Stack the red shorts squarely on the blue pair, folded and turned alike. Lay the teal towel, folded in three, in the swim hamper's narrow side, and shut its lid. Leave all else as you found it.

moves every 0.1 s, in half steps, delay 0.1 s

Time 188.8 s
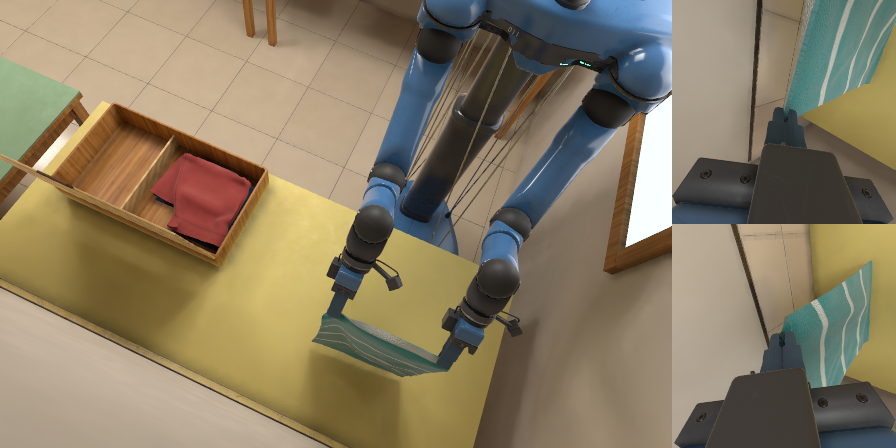C566 R523733296473576441531565569005e560744385 L581733270473575440532566568003e636739353

hold
hold
hold
hold
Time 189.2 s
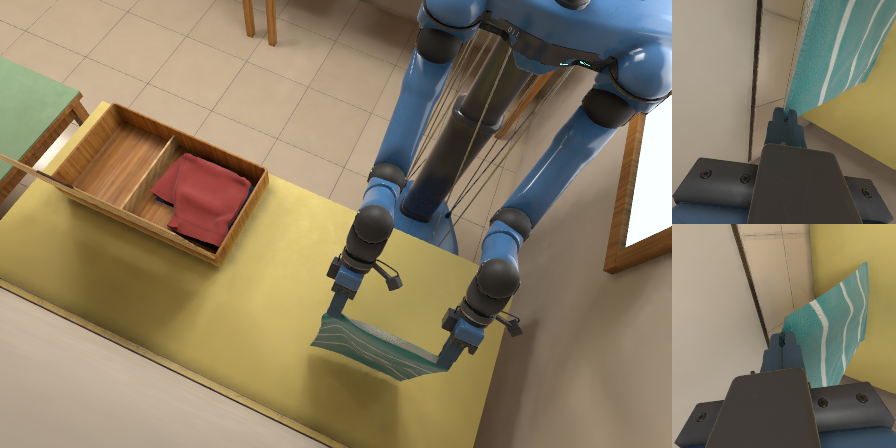C566 R523733296473576441531565569005e560744385 L581733270473575440532566568003e636739353

hold
hold
hold
hold
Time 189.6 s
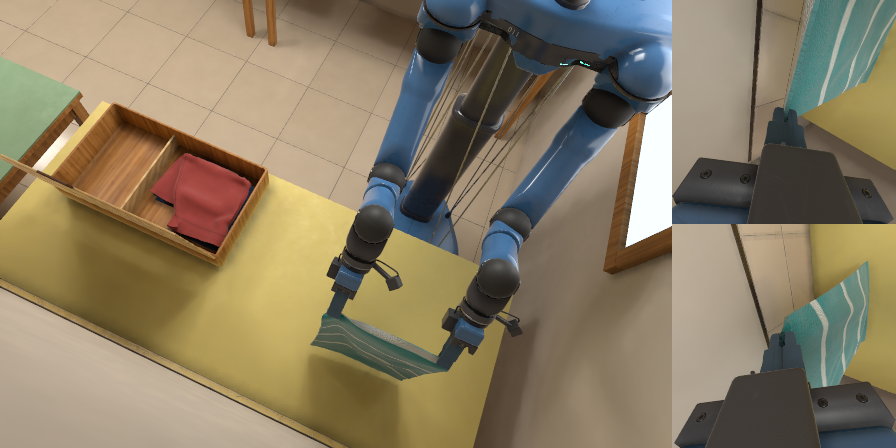C566 R523733296473576441531565569005e560744385 L581733270473575440532566568003e636739353

hold
hold
hold
hold
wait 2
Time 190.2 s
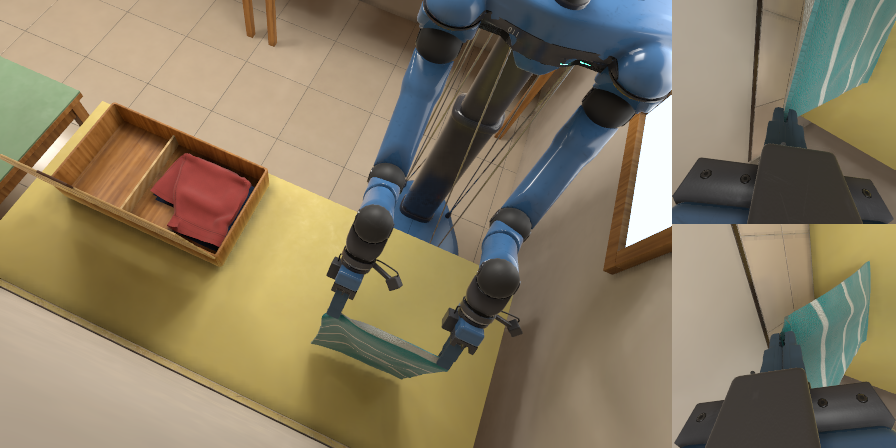C566 R523733296473576441531565569005e560744385 L581733270473575440532566568003e636739353

hold
hold
hold
R495506490 L495506490
R490514480500500500500 L490514480502500501500
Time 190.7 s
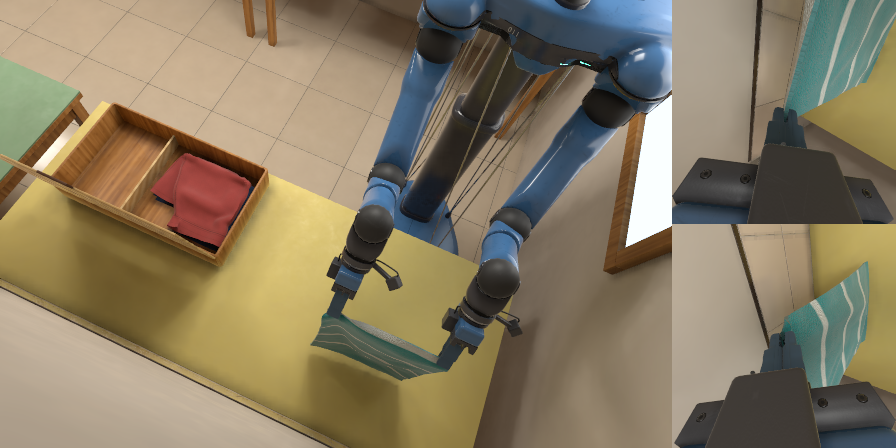C566 R523733296473576441531565569005e560744385 L581733270473575440532566568003e636739353

R490516475 L490516475
R491516478501500498500 L491516478
R501516503 L501514503500500500500
R514512533 L514512531
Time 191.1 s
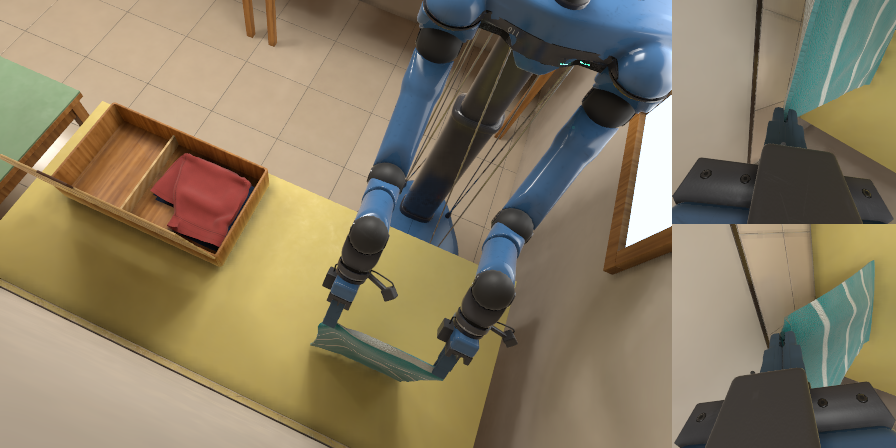C566 R521737291473576441532564570005e559742384 L579737265473576441532565569003e636737351

R521508548499500502500 L521510548
R522506551499500502500 L521506552
R521506548497500501500 L521506548497500501500
R520508545 L522508544
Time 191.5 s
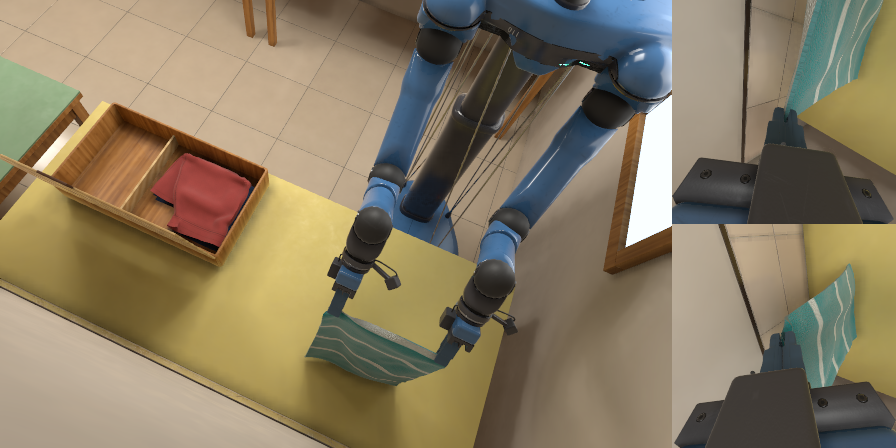C566 R525739300473576441531565569005e561749389 L583739273473576441532565569003e638745356

R520510544497500501500 L520510544498500499500
R520510544 L520510544
R520508545 L520508545497500501500
R521508548497500501500 L521508548
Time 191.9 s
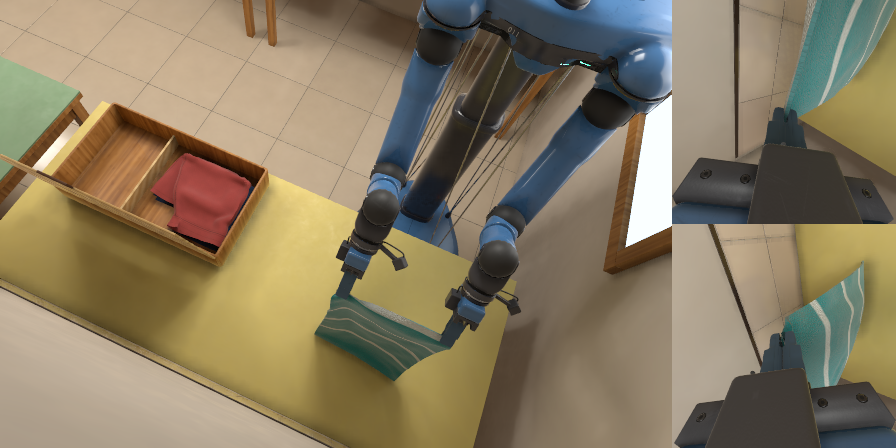C566 R529741310472575439531567568005e564757396 L587741283472575440532566568003e641753362

R524516558 L526516556
R528526563 L530526564
R529530566 L529530566
R529532566 L527532565
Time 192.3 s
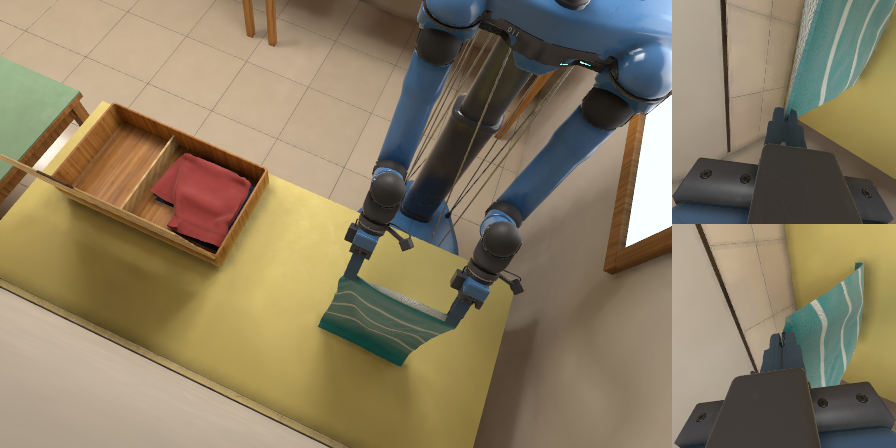C566 R535745322472574439530568567005e568765404 L593745296472574439531567567003e646762370

R528536559503500499500 L528536559
R523540553 L525540554503498499500
R522540551503500499500 L523540549
R522540551503500499500 L523540549503500499500
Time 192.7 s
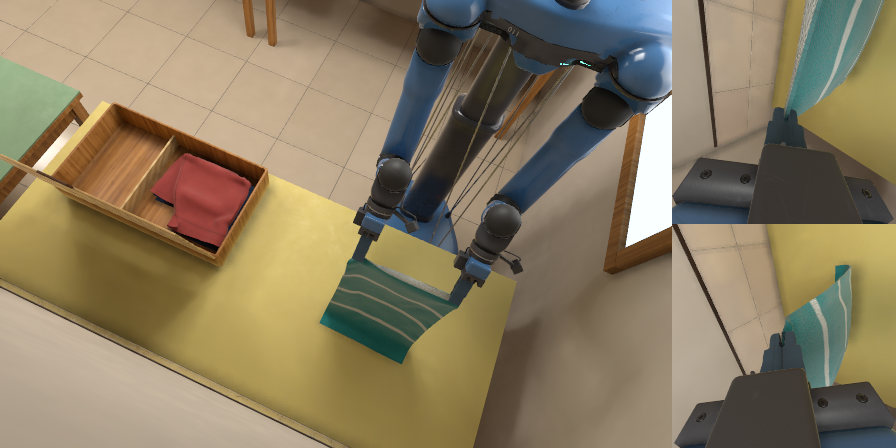C566 R541753335472575439531567568005e573773416 L599753309472575439531567568003e652771381

R522540551503500499500 L522540551503500497500
R522542551504500499500 L524542551503500497500
R521546552505502498500 L524546551504500499500
R523550553505502498500 L522550551504500499500
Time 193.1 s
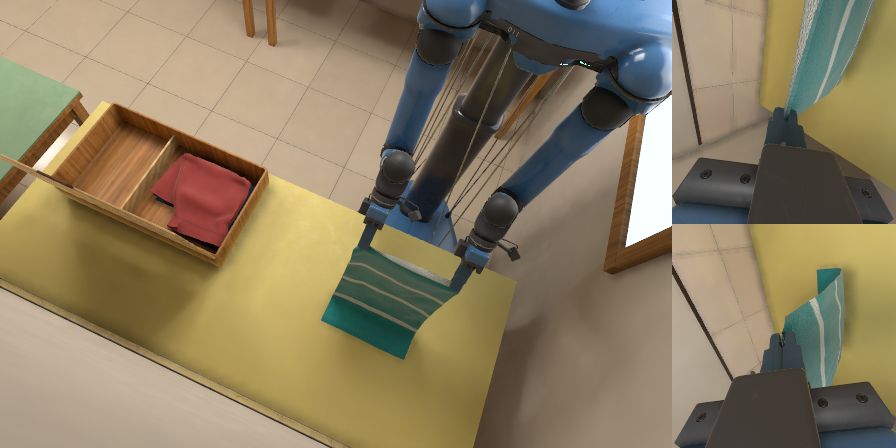C566 R546763347473576441531565570005e578779430 L604762320473576441532565569003e660777391

R524550551505500498500 L522552551505500498500
R522552551505500498500 L524552551505500498500
R522552551505500498500 L524552551505500498500
R522552551505500498500 L522554551506500496500
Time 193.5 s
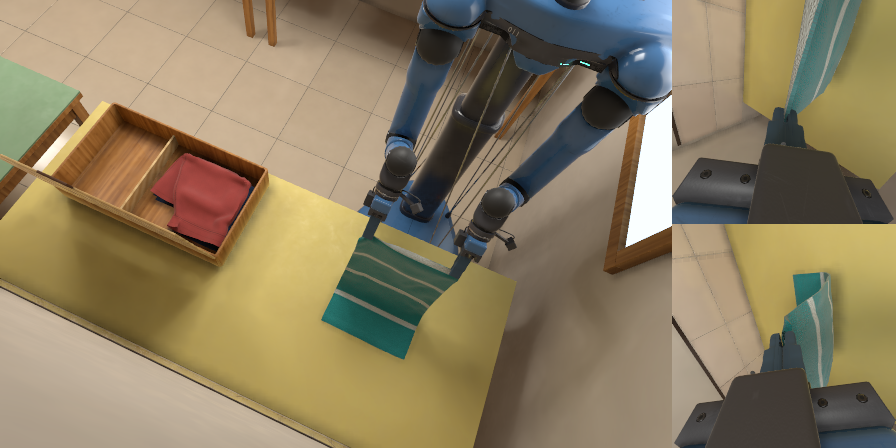C566 R551774358474579444533561572005e584783446 L610774331474579444533562571003e671782402

R522552551505500498500 L522552551505500498500
R520552550505500498500 L523552549505500498500
R518550545507500498500 L521550542505500498500
R517546536507500498500 L517546536508500496500
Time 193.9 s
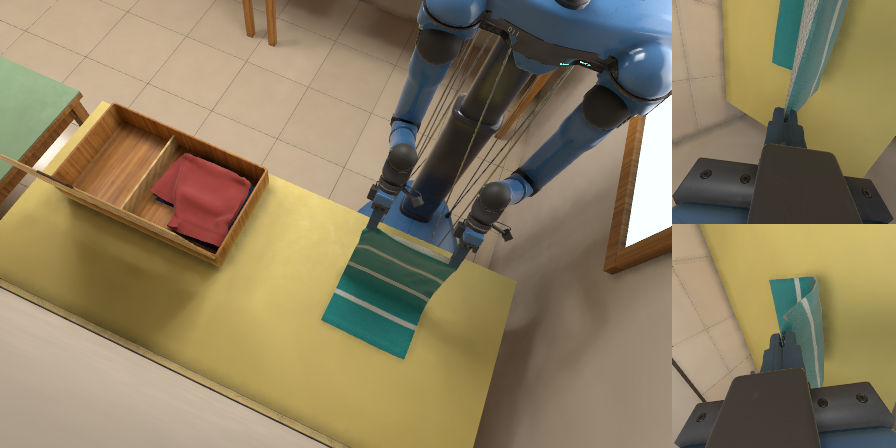C566 R556786369476581447534558574005e589783464 L615786343476581447534558574003e683784412

R514544533508500496500 L516544533508500496500
R514544533508500496500 L514544531508500496500
R514544533508500496500 L514544531508500496500
R514544533508500496500 L516544533508500496500
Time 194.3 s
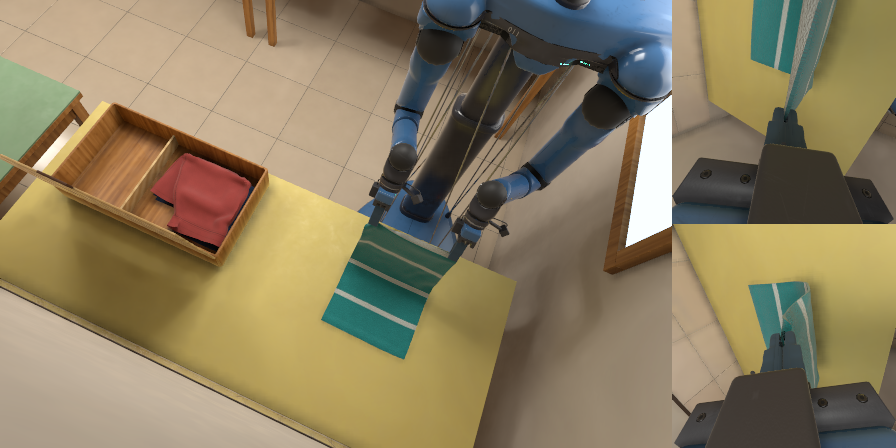C566 R560796377478585451535553577005e592781475 L618796350478584451535554577003e691783417

R516544533508500496500 L516544533508500496500
R516544533507500498500 L516544533507500498500
R514544533505500498500 L514544531507500498500
R512540532506500496500 L514540531506500496500
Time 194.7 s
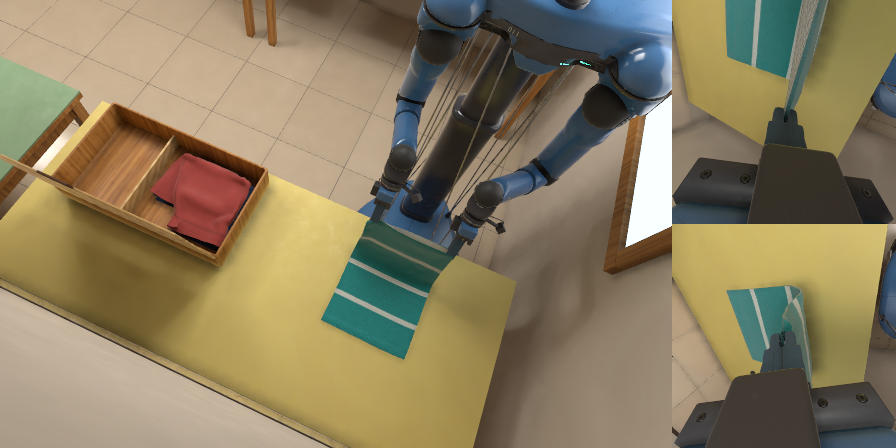C566 R563806384479587456536548580005e594779484 L622806358480587456536549579003e699782421

R508524520505500498500 L508524518
R502508505 L502508505
L500500500502500501500
hold
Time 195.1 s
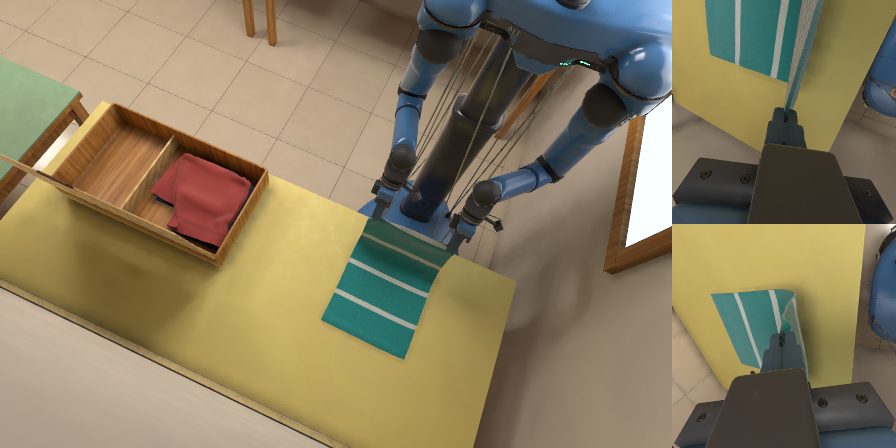C566 R565812389481589458537546581005e595777489 L624812362481589458537546580003e703782423

hold
L502500501
R499498502
hold
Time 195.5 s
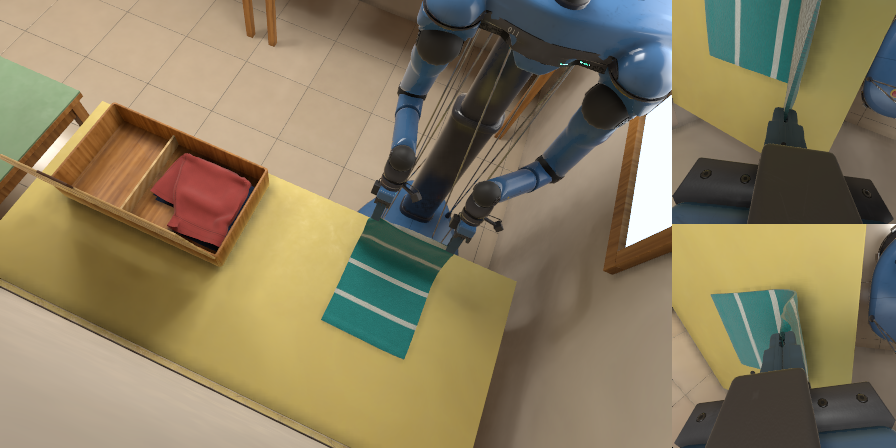C566 R565812388481589458537546581005e595777489 L624812362481589458537546581003e703782423

hold
hold
R494510494505500498500 L496510492505500498500
R490522486510500495500 L491522484510500495500
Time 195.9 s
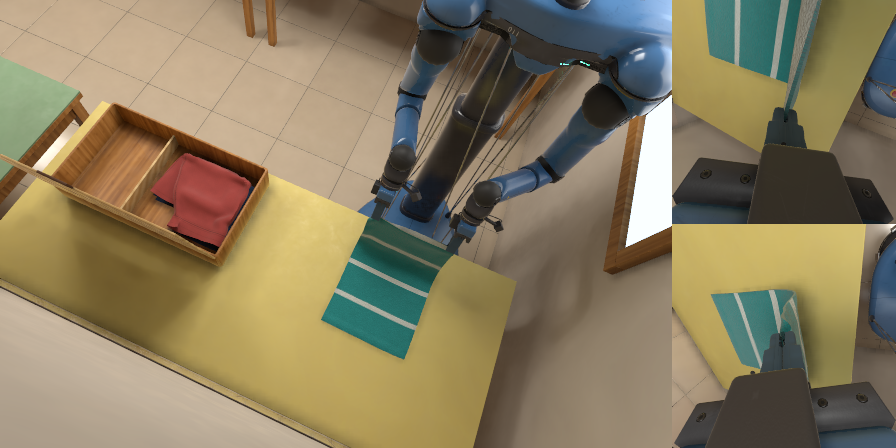C566 R565812389481589458537546581005e595777489 L624812362481589458537546581003e703782423

R485530477515500493500 L488530474515500493500
R481534470520500492500 L486534469519500490500
R479534465520500492500 L481534463519500490500
R479530463520500492500 L482530462518500492500
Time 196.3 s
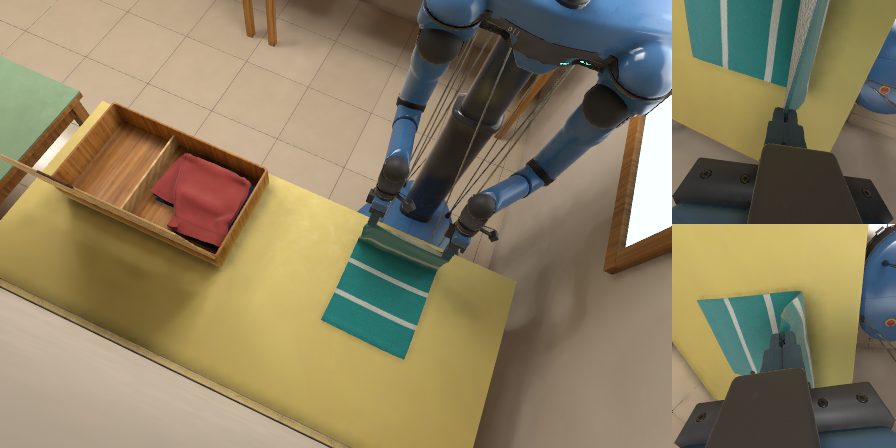C566 R562818384486594468539535585005e593781477 L621818357485594468539535585003e694783419

R480524461518500492500 L483524460518500492500
R481522459517500493500 L483522458516500491500
R483524460517500493500 L485524458516500491500
R482526462517500493500 L485526460517500493500
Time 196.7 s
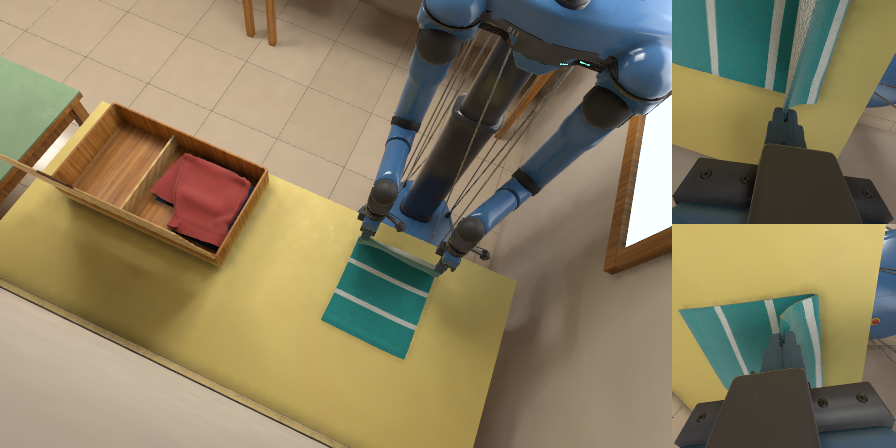C566 R557824375492598481540521589005e588784460 L617824348492598481541521589003e681783410

R481530463517500493500 L484528462517500493500
R483534466517500493500 L485534465516500491500
R486538469517500493500 L486538467516500491500
R487540472517500493500 L488540470516500491500
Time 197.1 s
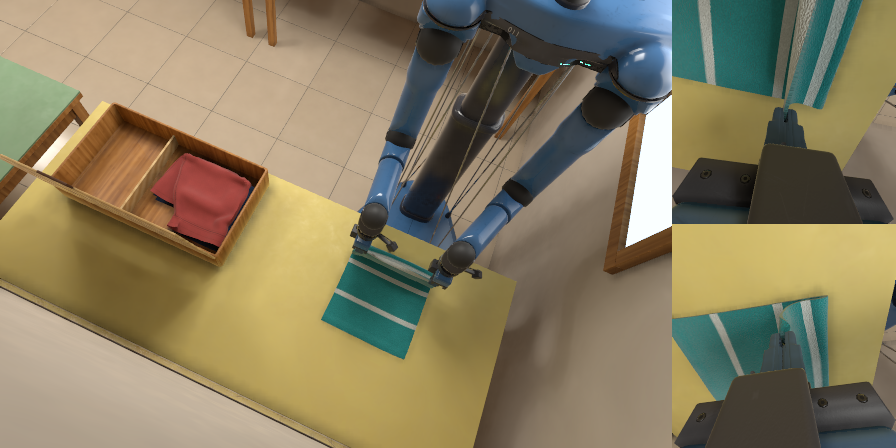C566 R554831366497600494541506591005e582783444 L613831339497600494542506590003e671781399

R488542474517500493500 L491542473515500493500
R489544477515500493500 L491544478515500493500
R490546480515500495500 L492546480513498492500
R491546484513500494500 L492546482513498494500
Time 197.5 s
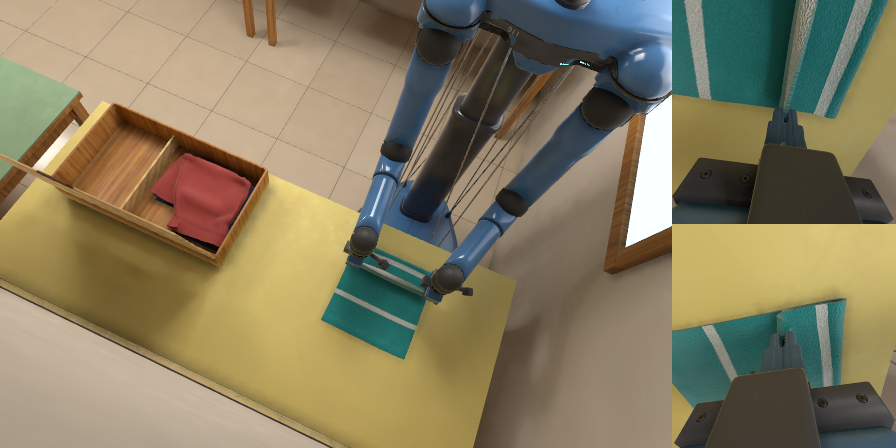C566 R551841360503600507541492591005e577780431 L610841333503600507542492590003e662777388

R493538489510500495500 L494538487510500495500
R496528494507500498500 L498526493506500496500
R499514497 L501512496
L503504499
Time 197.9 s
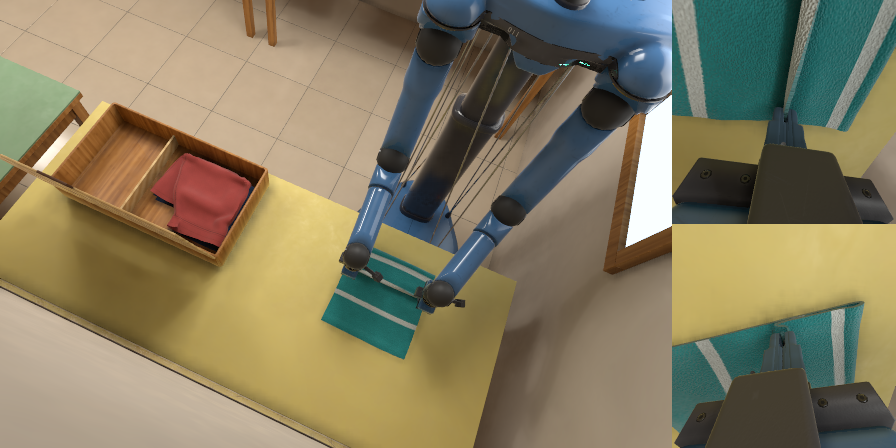C566 R549849357507599516541483590005e573776422 L608849330507599516541483590003e656771379

hold
hold
R499502497 L499504496
R496502494 L498504493
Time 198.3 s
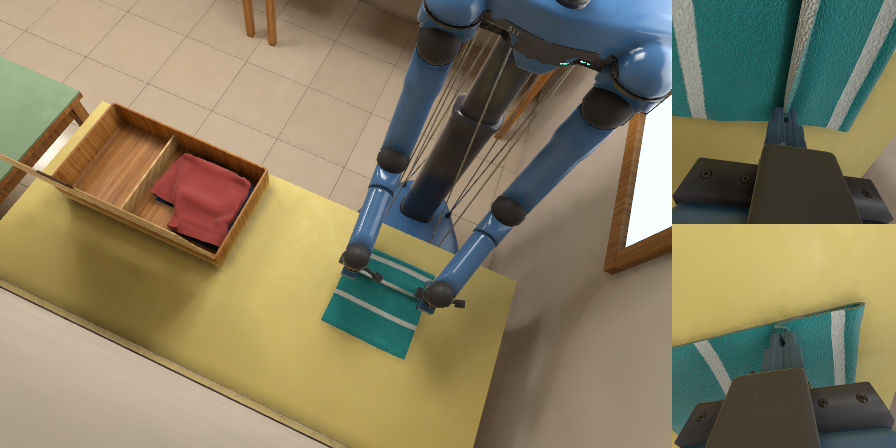C566 R549850357507599515541483590005e573776421 L609849330507599515541483590003e655771379

R493500489 L498502489
R492500487 L497502486
R493500485 L495502485
R493500485 L493500485
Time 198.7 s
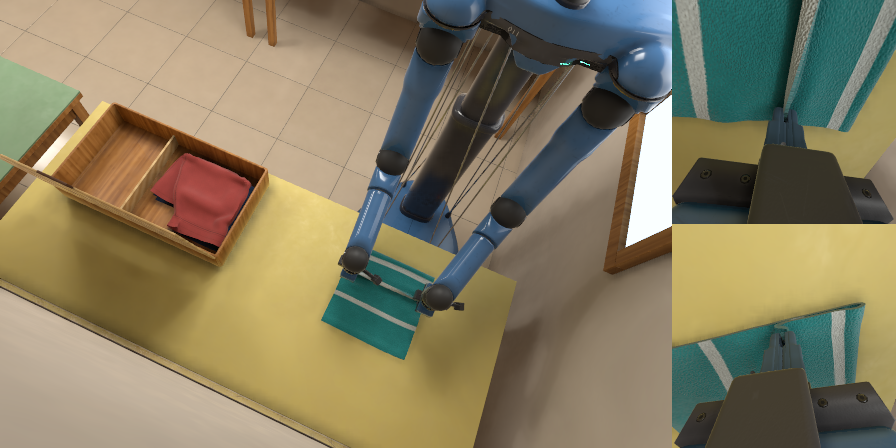C566 R548850355507599515541483590005e572775419 L608850328507598516541483590003e654769377

R494498487 L496502488
R495500492 L497502490
R497500497
hold
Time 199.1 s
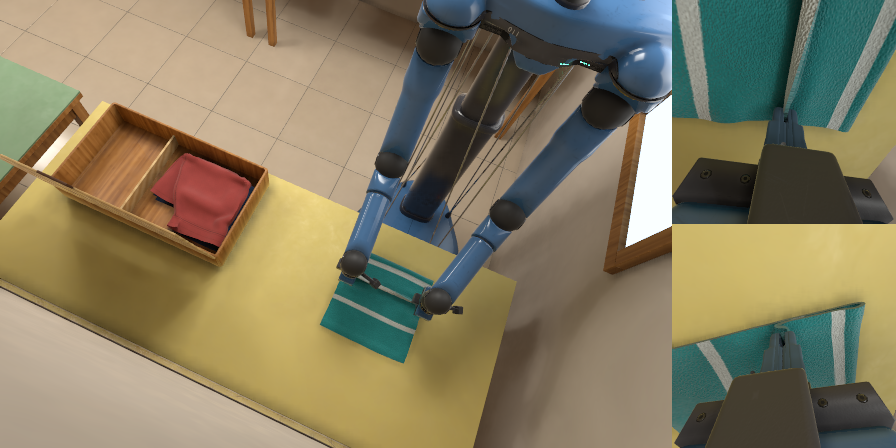C566 R547850352507599515541483590005e571773416 L606849325507599516541483590003e652767374

hold
R499486502 L502488501
R500474500 L502474501
R498466499499500502500 L502468501497500501500
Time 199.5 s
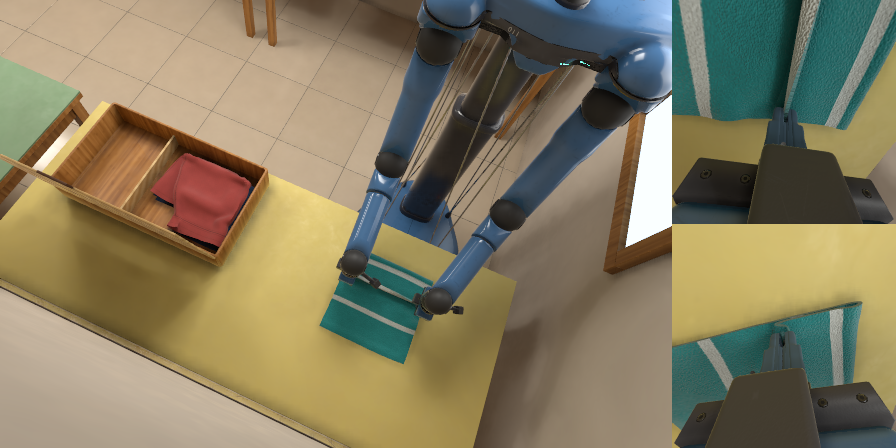C566 R547847352507599515541483590005e571773416 L606847325507599515541483590003e652768374

R500462500497500501500 L500464500
R500468500497500501500 L500468500497500501500
R498478499 L501478498496502501500
R496490494497500501500 L498490493496502501500
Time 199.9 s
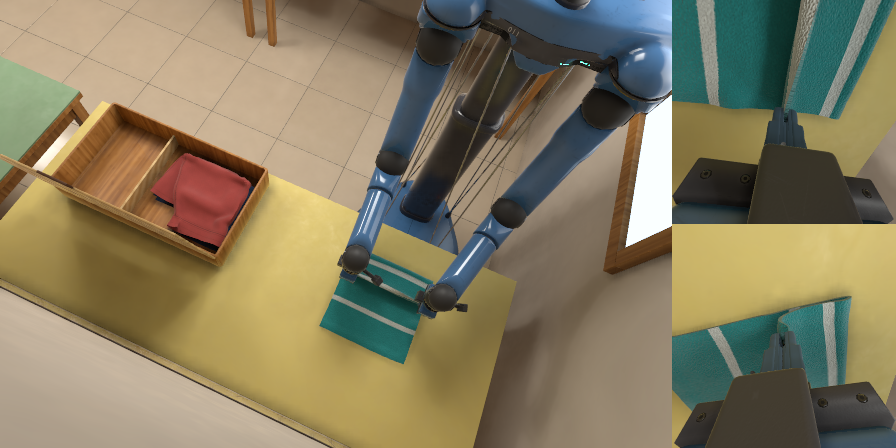C566 R547840352506599513541486590005e572774418 L606840325506599513541486590003e654770377

R492500487495500502500 L494500487496500501500
R490510481495500502500 L492510480496500501500
R489516477495500502500 L489518477495500502500
R490522480 L490522480495500502500
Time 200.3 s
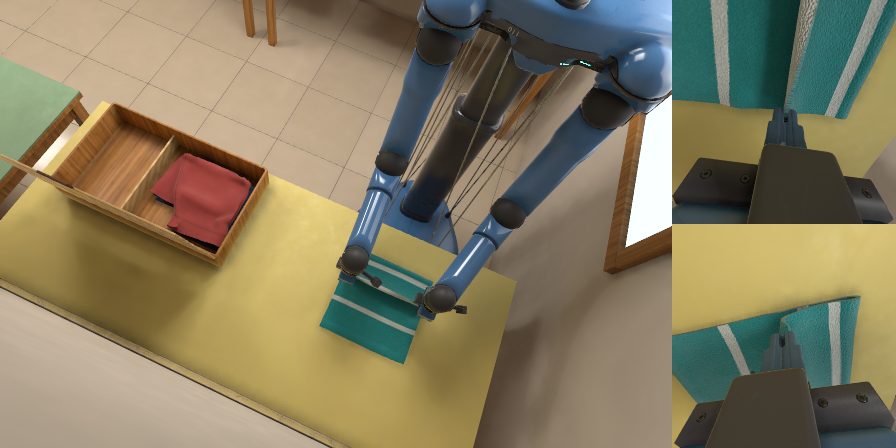C566 R546841349505599510541489591005e572774417 L605841322505599510542489590003e653769376

R493524485497500503500 L493524483
R495520490 L498522489497500501500
R498516495 L499516496
R498508499
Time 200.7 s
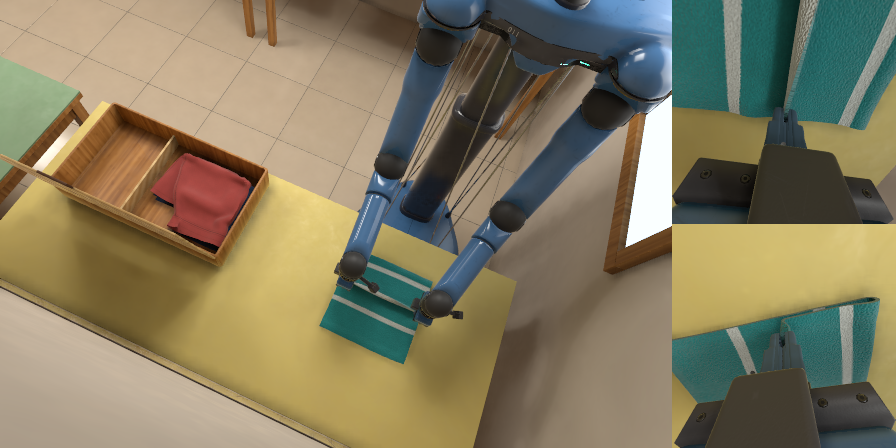C566 R544846346504600508541491591005e571772414 L603846319504600508542491590003e651766373

L500502500498500499500
hold
hold
R504492508497500501500 L504492506
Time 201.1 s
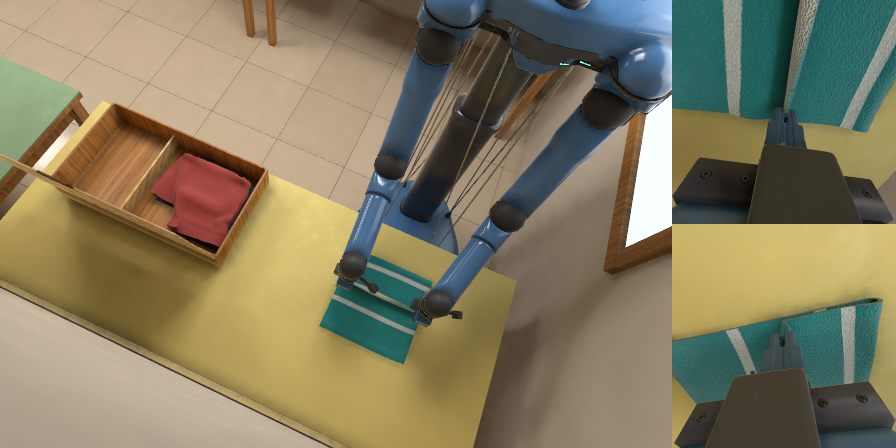C566 R544847346503600508541491591005e570772414 L603847319504600508542492590003e651766373

R507484515 L508482513497500501500
R510476525497500501500 L511474523495500502500
R512470530497500503500 L512470530496500501500
R514468533495500502500 L514466531496500501500
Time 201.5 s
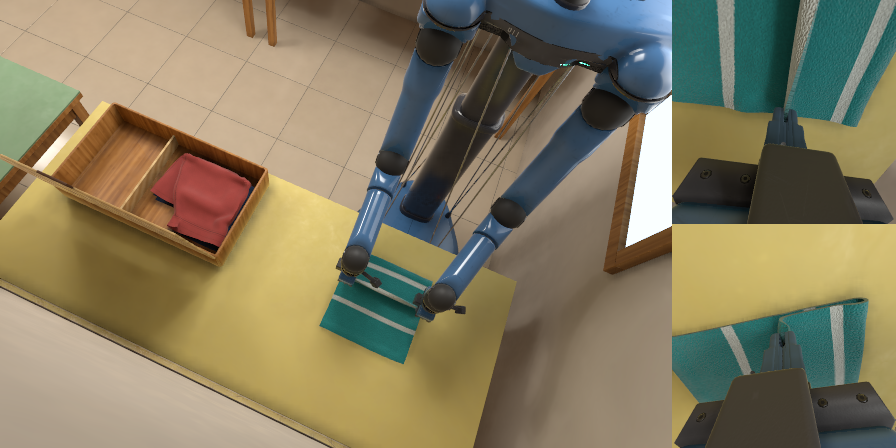C566 R546843349503600506541494591005e572775419 L605843322502600505542494591003e655770377

R512468530495500502500 L516466531496500501500
R512468530495500502500 L514468531495500502500
R512470530495500502500 L513468528495500502500
R512470530495500502500 L515468529495500502500
